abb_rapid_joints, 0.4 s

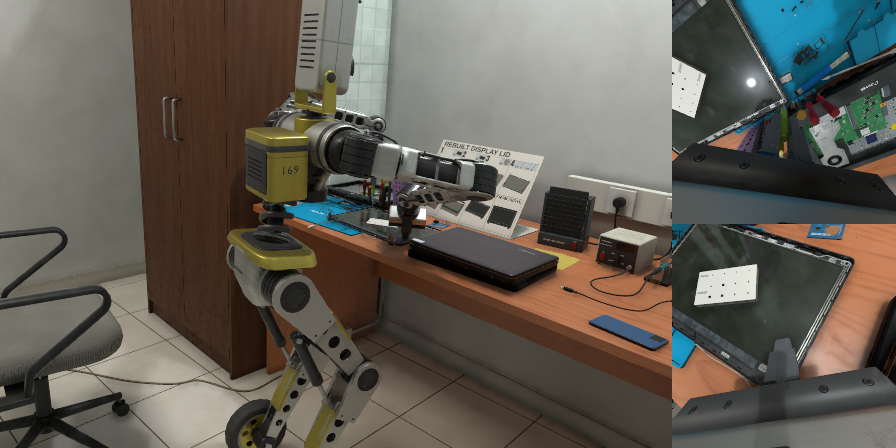R joints 79 25 -110 112 -144 45 59, 407 46 772, 37 51 -78, 79 -61 -2, 0. L joints 107 57 -119 82 -80 77 -7, 497 375 869, 3 1 -100, 49 87 2, 10. Torso joints 337. Base. Camera -671 -1324 1320, 49 82 -29, 86 -50 4
T_ROB_R: MoveAbsJ [79.0,25.0,-110.0,112.3,-143.5,44.7,59.4], vmax, fine, tool0;
T_ROB_R: g_MoveTo 0.0;
T_ROB_L: MoveAbsJ [107.4,56.5,-118.7,82.5,-79.8,76.5,-6.9], vmax, fine, tool0;
T_ROB_L: g_MoveTo 10.2;
Set_torso [337.4];
Set_base [0.0,0.0,0.0];

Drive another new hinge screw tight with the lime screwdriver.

T_ROB_R: MoveAbsJ [78.9,24.8,-110.1,112.0,-143.4,44.6,59.3], vmax, fine, tool0;
T_ROB_L: MoveAbsJ [106.8,56.6,-118.7,82.8,-80.5,75.7,-2.4], vmax, fine, tool0;
T_ROB_L: g_MoveTo 0.2;
Set_base [-0.1,0.0,0.0];
